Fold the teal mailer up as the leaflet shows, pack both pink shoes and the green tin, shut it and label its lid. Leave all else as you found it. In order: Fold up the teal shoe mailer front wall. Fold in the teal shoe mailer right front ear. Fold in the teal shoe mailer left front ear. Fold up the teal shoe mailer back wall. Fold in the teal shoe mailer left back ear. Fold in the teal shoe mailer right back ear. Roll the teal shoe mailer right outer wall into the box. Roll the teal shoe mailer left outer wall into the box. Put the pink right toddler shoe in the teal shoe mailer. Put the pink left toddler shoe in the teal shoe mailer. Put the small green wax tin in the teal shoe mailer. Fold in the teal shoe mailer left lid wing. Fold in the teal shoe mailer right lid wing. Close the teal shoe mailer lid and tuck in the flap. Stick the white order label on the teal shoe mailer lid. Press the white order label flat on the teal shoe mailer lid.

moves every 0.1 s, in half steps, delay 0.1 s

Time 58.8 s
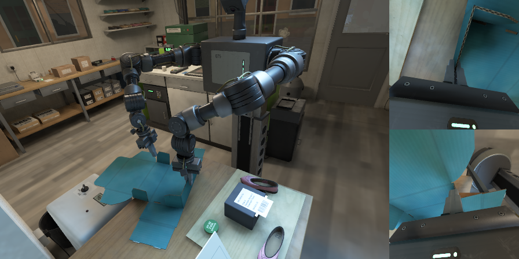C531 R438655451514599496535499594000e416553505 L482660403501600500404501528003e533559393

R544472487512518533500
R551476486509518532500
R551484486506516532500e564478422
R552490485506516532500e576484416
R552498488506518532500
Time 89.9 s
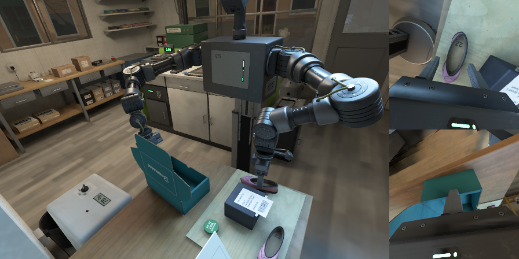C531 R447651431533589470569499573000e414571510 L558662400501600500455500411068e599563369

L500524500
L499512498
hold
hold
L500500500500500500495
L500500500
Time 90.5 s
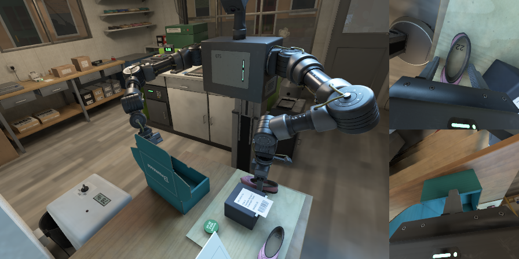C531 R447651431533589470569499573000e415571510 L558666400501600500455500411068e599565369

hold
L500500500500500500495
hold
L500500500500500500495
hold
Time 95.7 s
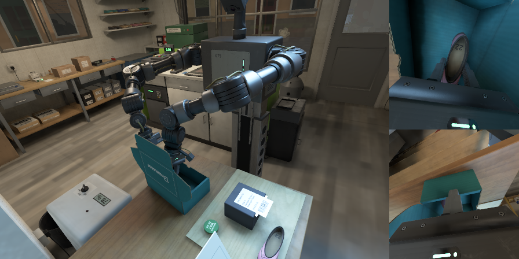C531 R447651431533589470569499573000e415570510 L462659403483597481434474429040e524564402

L494530494501500502500
L497526495501500502514
L498514497
hold
hold
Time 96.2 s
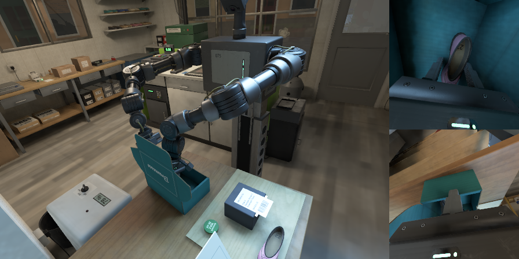C531 R447651431533589470569499573000e415570510 L460666402482597481434474429054e524568403

hold
L500500500
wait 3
L504484502
L507464507e503466491
L509448511
L512436511499500498514
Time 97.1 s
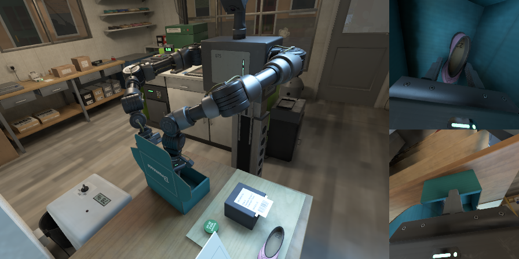C531 R447651431533589470569499573000e415570510 L461661403482597481434474429054e525565402

L521422510501504497500
L534418504501508497500
L554444481501518497500
L572474457501530494500
L581494442502534492500e576474441
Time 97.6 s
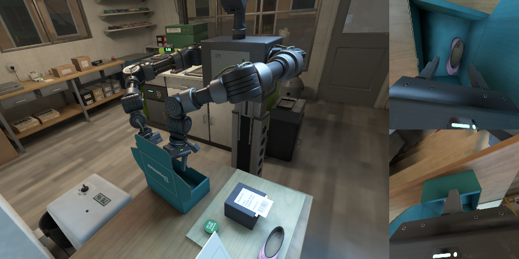C531 R446651431533589470569499573000e414570510 L473643400482597483425476439068e536550391

L584502438502536492500e579476446
L583502441502536492500
L582500443502536492500
L581500442502536492500
L579502441502534492500
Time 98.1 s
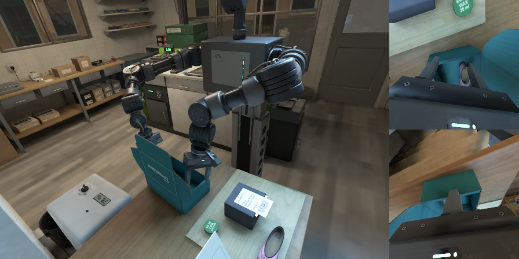C531 R447651431533589470569499573000e414570510 L495643384485598490407482468068e557545378

L578502437500536493500
L574500437500536493500e569484478
L572500435500534493500e561484484
L572498435502536492500e556490487
L570500435502536492500e561504486
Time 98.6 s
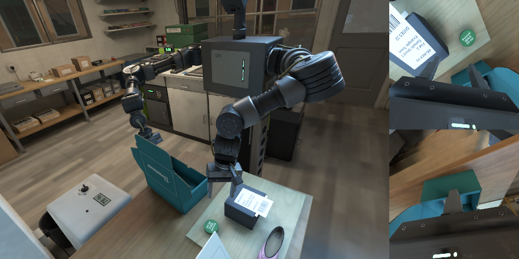C531 R447651431533589470569499573000e415570510 L515643367489599495401489500068e576542372

L571500434500536493500e557506489
L572500435500536493500e549508491
L571500434500536493500e543512493
L570500435500536493500e542516494
L571500434500536493500e536516496
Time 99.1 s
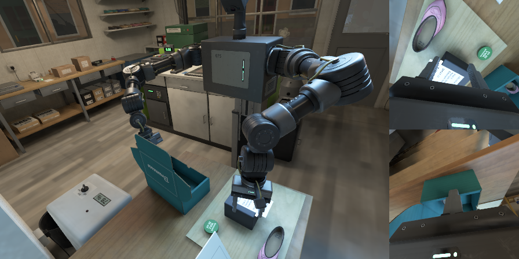C531 R447651431533589470569499573000e415570510 L535644349494600498406495533068e589545370

L566502440500534493500e527518497
L558506450500532493500e518516498
L542508465501524494500
L525506479499516496500
hold
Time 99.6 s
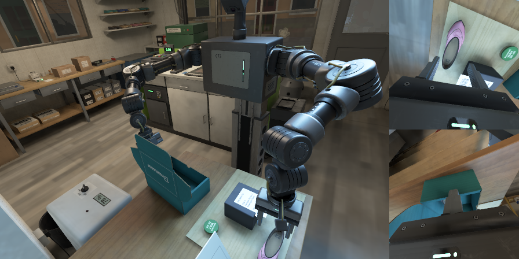C531 R447651431533589470569499573000e414570510 L548645337500600500417500555068e594548369

L502500499
L500498500500500500500
hold
L500500500
L500504500
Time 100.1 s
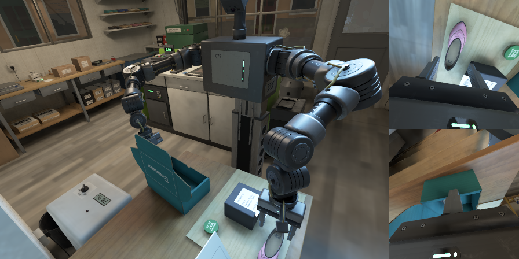C531 R447651431533589470569499573000e414570510 L548645337500600500417500556068e594548369

L500520500500504500500
L500540500500506500500
L501560497500508500500
L501570497500510500500e487552499
L501560497e490550499
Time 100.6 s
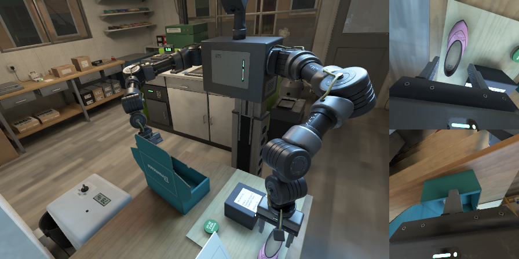C531 R447651431533589470569499573000e414570510 L548657337500600500421500561068e591556369

L502544499498504501500
L500534500498502501500
L501530502
L500516500
hold
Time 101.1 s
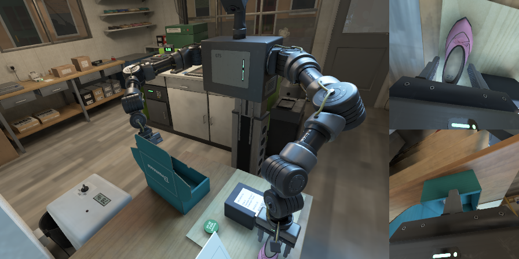C531 R447651431533589470569499573000e415570510 L549666336500600500422500562068e589563369

L498500501
L498500501500500500495
hold
L500498500500500500495
L500498500500500500495
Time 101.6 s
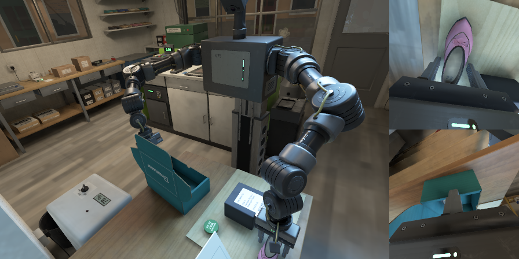C531 R447651431533589470569499573000e415570510 L548666336500600500422500562062e589563369

hold
L500500500500500500495
hold
L501500502500500500495
hold
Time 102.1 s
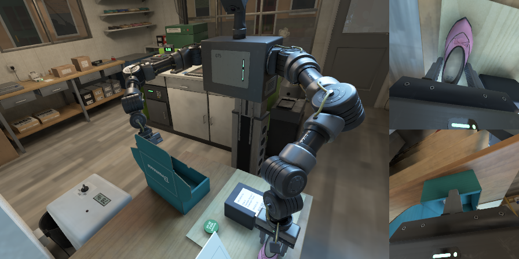C531 R447651431533589470569499573000e415570510 L548666336500600500422500562048e589563369

L500500500500500500495
hold
L500500500500500500495
hold
L500500500500500500495
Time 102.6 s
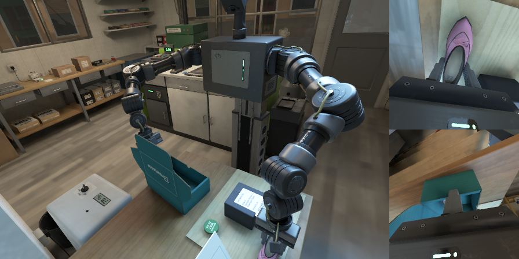C531 R447651431533589470569499573000e415570510 L548666336500600500422500562043e589563369

hold
L500500500500500500495
L500500500500500500504
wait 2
L500480500500500500504
L500456500
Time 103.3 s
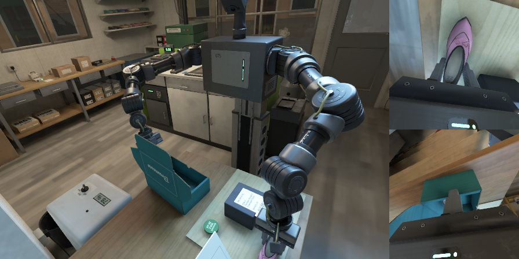C531 R447651431533589470569499573000e415570510 L548665336500600500422500562040e589562369

L501434502500494500500
L499420503500486500500
L494414506500476500500
L487418513500468500500
L474442526502462499500
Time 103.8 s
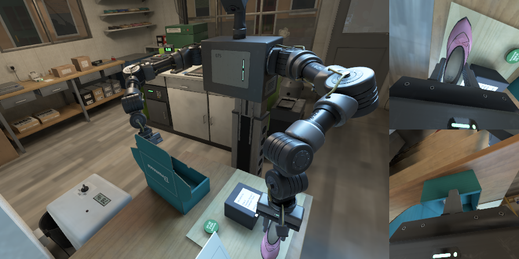C531 R447651431533589470569499573000e415570510 L548646337499600499414500551040e594553369

L462468540502462499500
L453486548500462500500
L452496551500462500500e471494503
L450500552500460500500e466488503
L449500553500460500500e462494504
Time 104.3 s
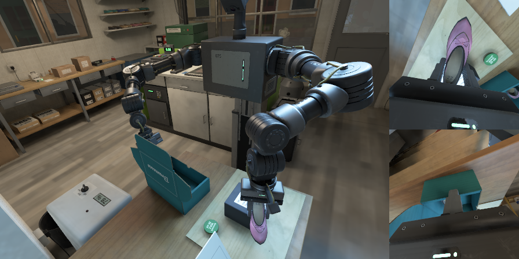C531 R447651431533589470569499573000e414570510 L537640349500600499402500518040e590549369

L449498553500462500500e462502504
L450500555500462500500e458500506
L446500557501462502500e455492508
L443502559501460502500e447494511
L436502563500460500500e441504512
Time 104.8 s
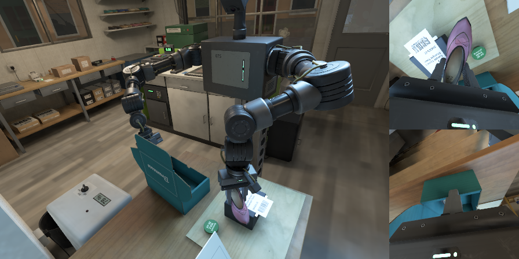C531 R447651431533589470569499573000e414570510 L521640365500600499403500477040e576547371

L431504570500462500500e428510518
L426506573500468500500e423494525
L422506575501472502500e416498532
L422506578500476500500e418506535
L422510578500478500500e419514537
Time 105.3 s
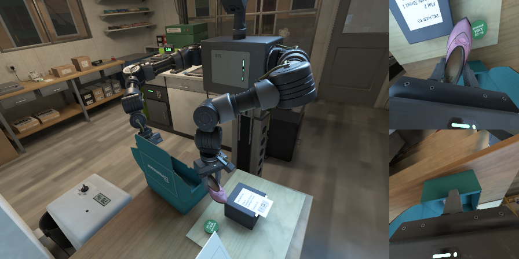C531 R447651431533589470569499573000e414570510 L500642385500600500413500450040e555548378

L422512575500480500500e419516544
L420510574501480502500e417504552
L421512576500480500500e415502561
L420506574500482500500
L425510576500482500500
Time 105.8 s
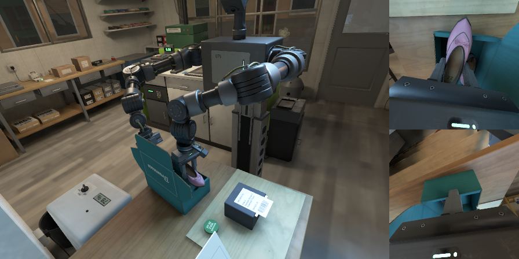C531 R447651431533589470569499573000e414570510 L481645403501600500423500436040e537550389

L431508567501482502500
L446506552499486503500
L464504536498492501500
L480502518500496500500
hold
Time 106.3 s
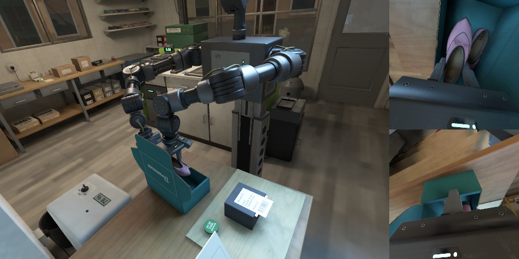C531 R447651431533589470569499573000e414570510 L466647418500600500432500427040e521555405

hold
hold
hold
L503518501
L502542499
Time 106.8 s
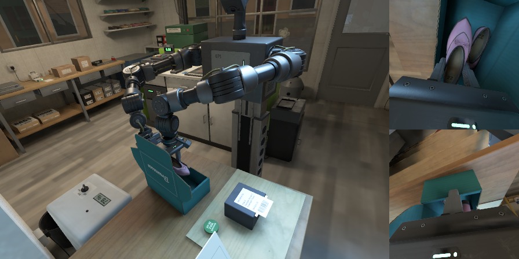C531 R447651431533589470569499573000e414570510 L466648418500600500432500427040e521556405

L500562500
L499568498
L502556499
L501542502e497524509
L501532502e497514509
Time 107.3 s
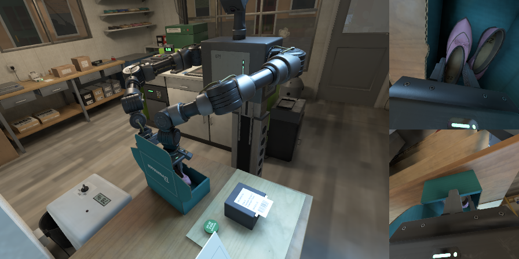C531 R446651431533589470569499573000e414570510 L467663417501600500432501427040e520566408

L500526500498498501514e496516508
L500516500
L500506500500500500500
hold
hold
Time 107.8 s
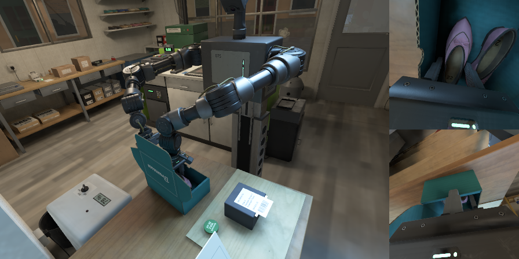C531 R447651431533589470569499573000e415570510 L466667417500600500432500427054e519569409

hold
L500480500
L502460499
L502442499
L502430499500500500518
L509416492
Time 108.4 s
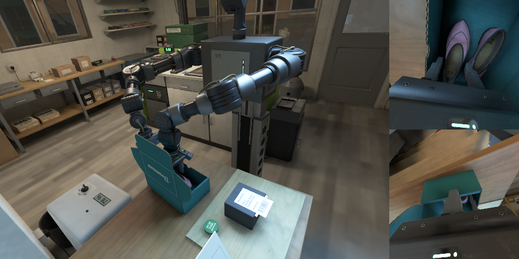C531 R447651431533589470569499573000e415570510 L467658417500600500432500427054e521561406

L525414479
L548444456
L569480438e564474434
L580498426e573484433
L580500426
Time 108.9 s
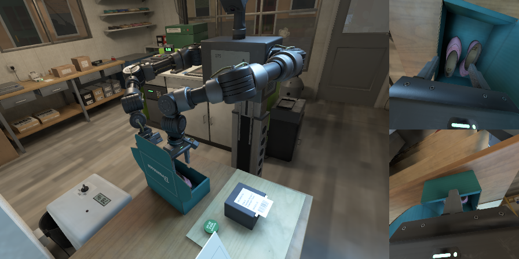C531 R447651431533589470569499573000e415570510 L478644407500600500432500427072e535551392

L580500426
L577500428
L571500422
L561500414
L537500406e538490482
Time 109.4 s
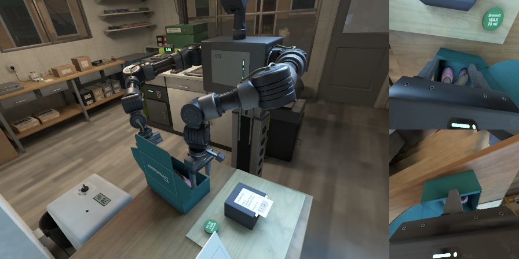C531 R447651431533589470569499573000e414570510 L498644386500600500432500427072e555550378

L511500400
L491500398
L486506406
L497512430
L507514457
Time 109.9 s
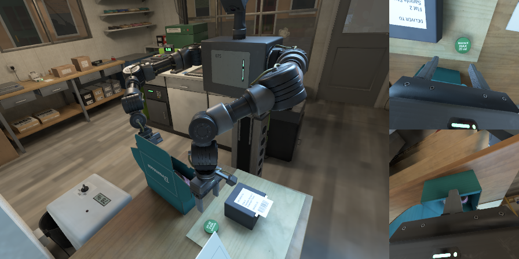C531 R446651431533589470569499573000e415570510 L500645360500600500432500427072e553551379

L508510480
hold
hold
hold
hold
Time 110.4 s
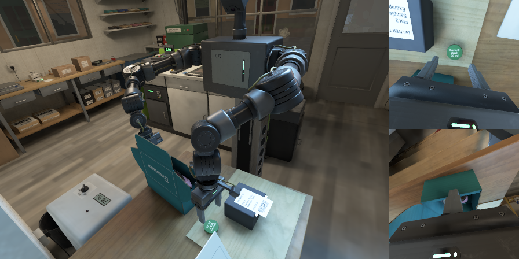C531 R447651431533589470569499573000e415570510 L501646356500600500432500427072e553552379

hold
L502520499
L499542498
L499562498
L496568498
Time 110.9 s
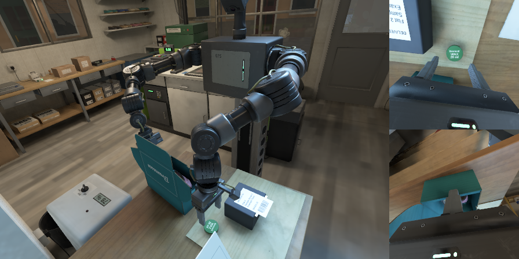C531 R447651431533589470569499573000e415570510 L501651356500600500432500427072e552556380

L497560499
L500544500
L501534502
L500530500
L500518500
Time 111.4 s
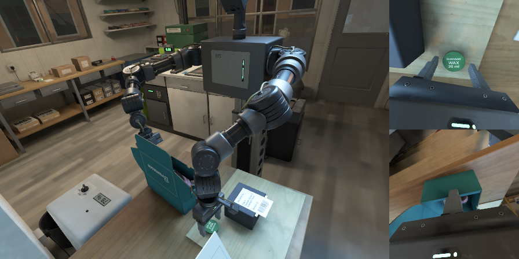C531 R447651431533589470569499573000e414570510 L501666356500600500432500427072e548567382

hold
hold
L500498500500500500495
hold
hold
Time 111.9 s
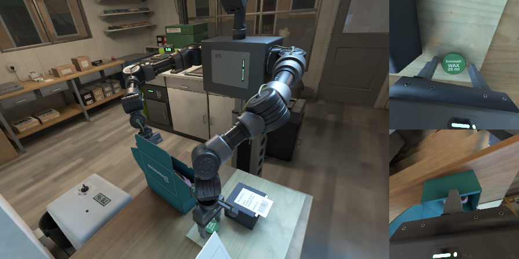C531 R447651431533589470569499573000e415570510 L501667356500600500432500427067e548568383

L501500502500500500495
hold
L502500499500500500495
hold
L500500500500500500495
